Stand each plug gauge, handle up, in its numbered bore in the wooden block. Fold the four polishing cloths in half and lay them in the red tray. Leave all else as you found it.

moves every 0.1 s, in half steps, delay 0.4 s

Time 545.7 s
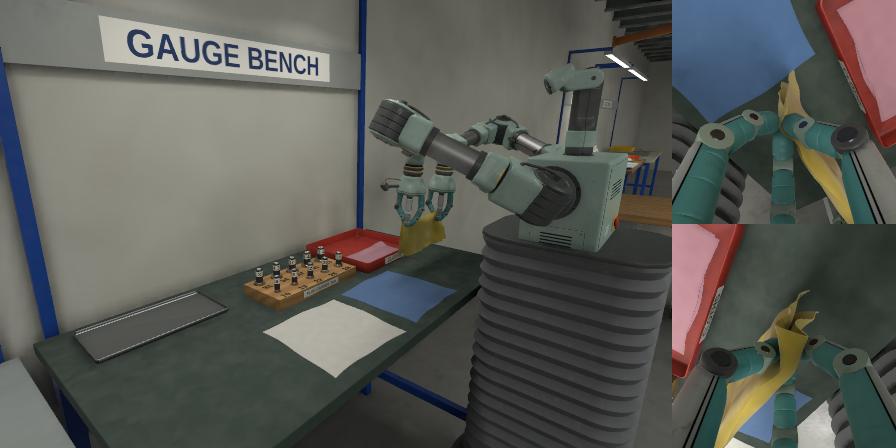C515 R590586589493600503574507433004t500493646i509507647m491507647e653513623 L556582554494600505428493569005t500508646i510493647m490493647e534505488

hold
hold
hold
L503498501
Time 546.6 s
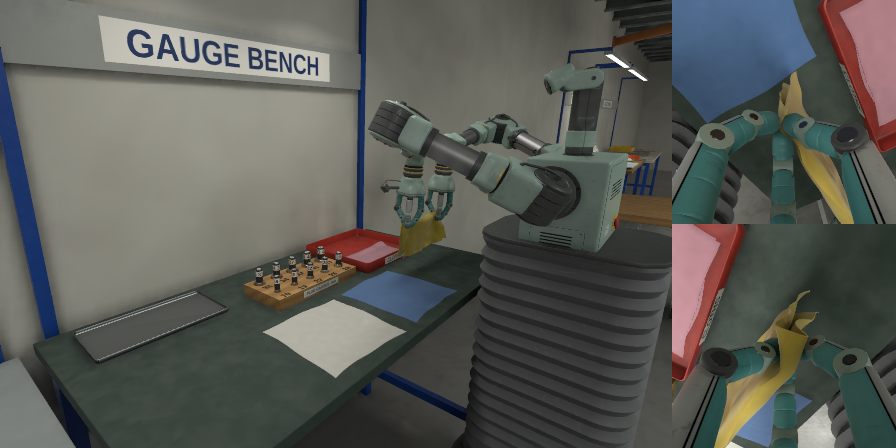C515 R589586590494600505574508434004t500493646i509507647m491507647e652512622 L556583554494600505426492567005t500508646i510493647m490493647e534505488

R502500499
R499502503 L498502501
R494508506 L493506504501500502500
R486516512504500502500 L484516513504500502500
R476526518505500504500 L474526519505500504500
R470534524506500506500 L466536525506500506500
R465538528504500507500 L461540528506500506500
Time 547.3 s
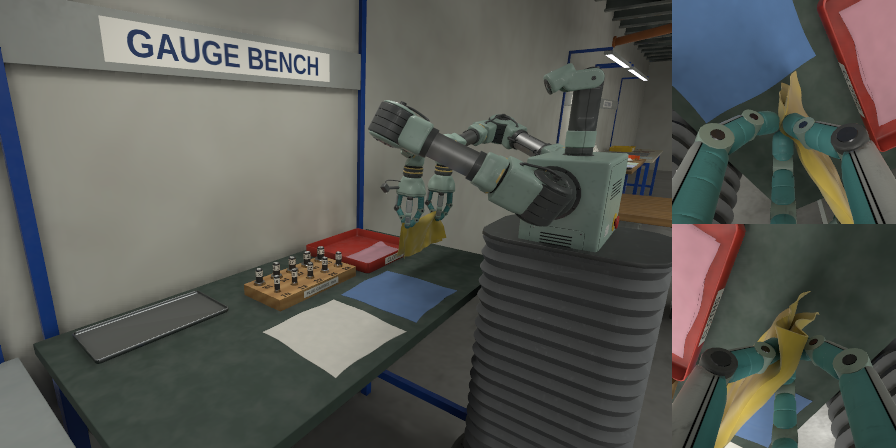C515 R589586590494600505574508434004t500493646i509507647m491507647e652512622 L556583554494600505426492567005t500508646i510493647m490493647e534505488

R465536530504500507500 L459538529507500507500
R463536531506500506500 L460536531507500507500
R465530530507500507500 L460530531505500508500
R465526530 L464526529504500507500
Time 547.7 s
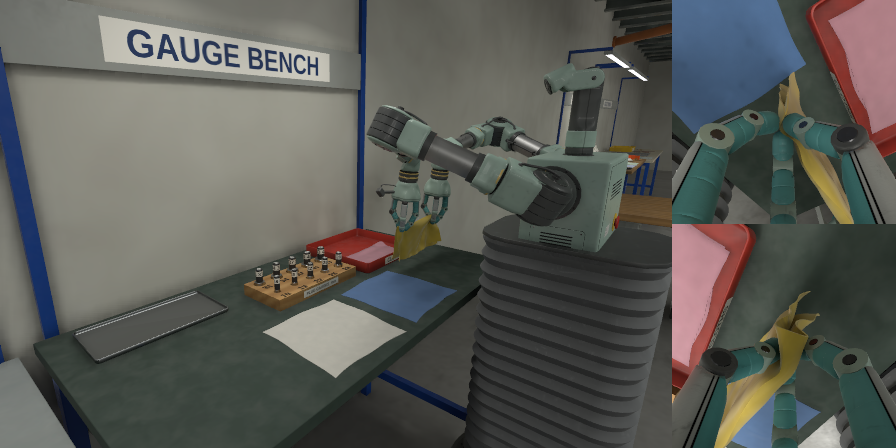C515 R585591593493599507574510434004t500493646i509507647m491507647e650515622 L552587557492599507426489567005t500508646i510493647m490493647e533508489

R467520529504500507500 L464518529504500507500
R467516529504500507500 L467514529506500506500
R468512528506500506500 L465510530506500506500
R468510528506500506500 L465508530506500506500
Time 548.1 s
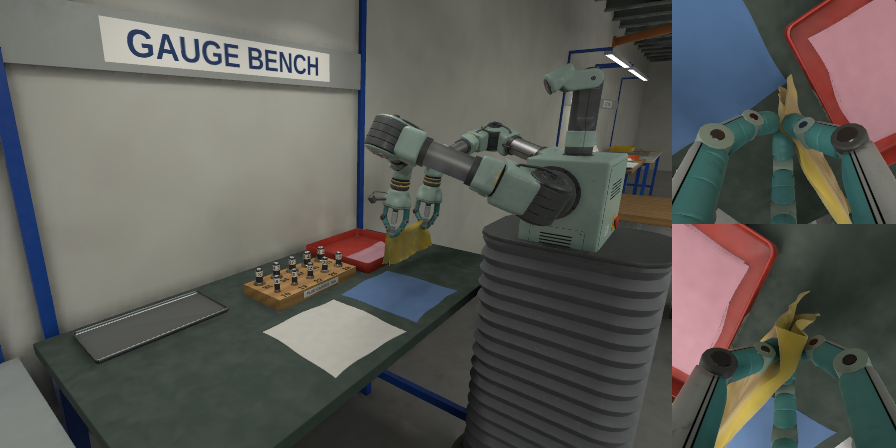C515 R579597598489599510574515434004t500493646i509507647m491507647e647519623 L545593563489599511427485566005t500508646i510493647m490493647e532513492

R467506529506500506500 L465506530506500506500e505510523
R468506531504500507500 L466504532506500506500e505510523
R469502530504500507500 L468502531506500506500
R471502529505500508500 L469500530507500507500
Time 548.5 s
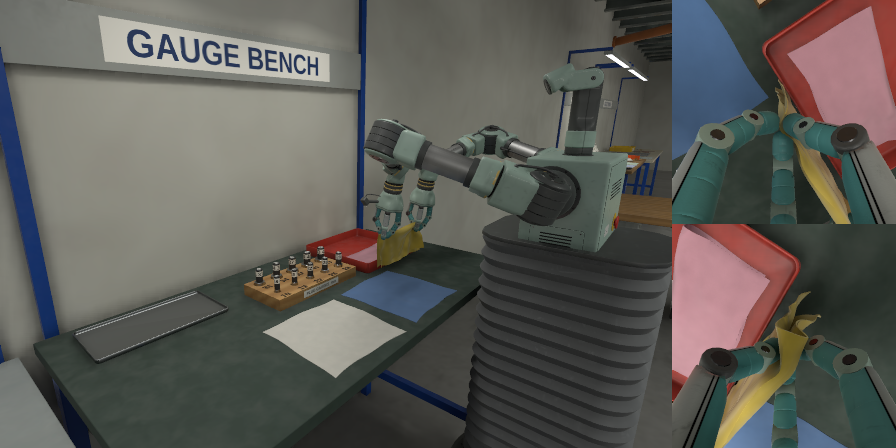C515 R573600603487598513573518435004t500493646i509507647m491507647e644522622 L539596568486598513427481566005t500508646i510493647m490493647e532516494

R470500527507500507500 L468500528505500508500
R470500527507500507500 L468498528505500508500
R470498527507500507500 L468498528507500507500
R470498527507500507500 L468498528507500507500
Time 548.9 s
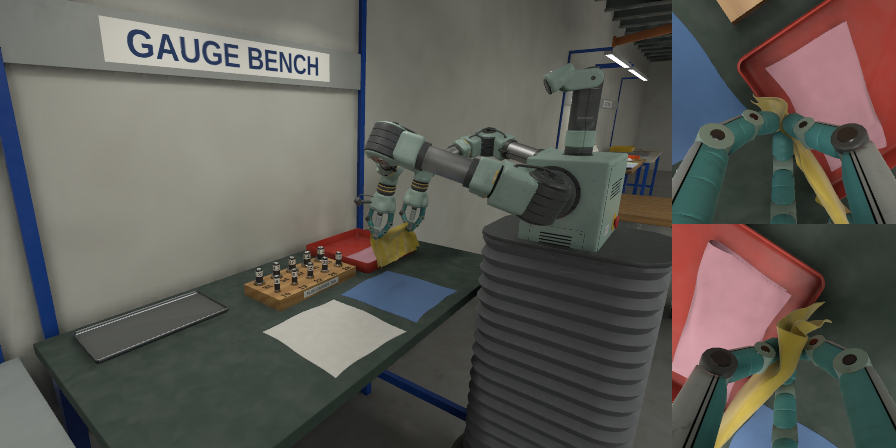C515 R568601608483597515573522435004t500493646i509507647m491507647e642524622 L533597573483597516428477565005t500508646i510493647m490493647e532517497

R470498527507500507500 L468498528508500509500
R470498527507500507500 L468498528508500509500
R472498526507500507500 L470498527508500509500
R472496526505500508500 L470498527507498507500
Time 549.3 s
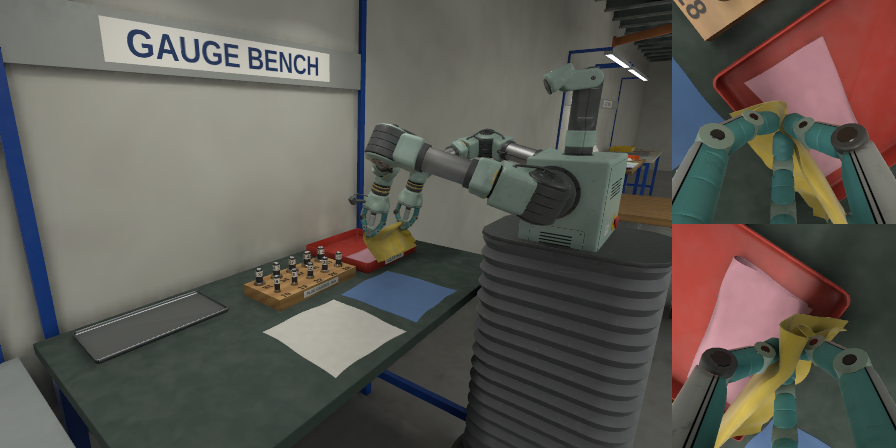C515 R563601613480596518572527436004t500493646i509507647m491507647e640525621 L528597577480596519429472565005t500508646i510493647m490493647e533518500

R472498526505500508500 L473498528507500507500
R472498526505500508500 L473498528507500507500
R472500526507500507500 L472498526507500507500
R472498523507500507500 L470498524505500508500
